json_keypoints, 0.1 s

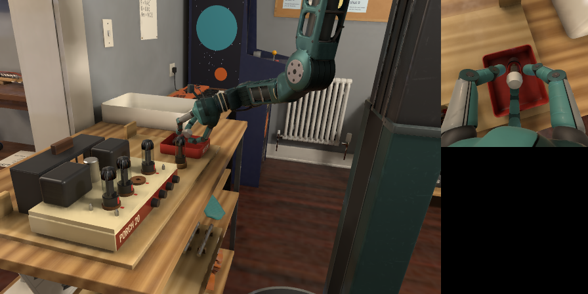R 440 -204 875, 64 -22 -74, -63 -70 -34, 37, tips 0 -27 152, 23 13 152, -23 13 152. Base. Camera 162 743 1223, 16 -92 -37, -98 -19 5
{"arm": {"points": [363.3, -178.1, 964.0, 457.5, -184.4, 884.7, 421.6, -224.0, 865.5], "thumb": [0.0, -27.3, 151.7], "index": [23.0, 13.3, 152.1], "middle": [-22.7, 13.1, 152.1]}, "base": [0.0, 0.0, 0.000]}

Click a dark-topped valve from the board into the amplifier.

{"arm": {"points": [355.3, -174.8, 974.8, 452.7, -177.6, 897.1, 410.5, -224.1, 874.6], "thumb": [0.0, -30.7, 152.4], "index": [27.3, 16.2, 152.5], "middle": [-27.0, 16.0, 152.2]}, "base": [-0.2, 0.0, 0.000]}
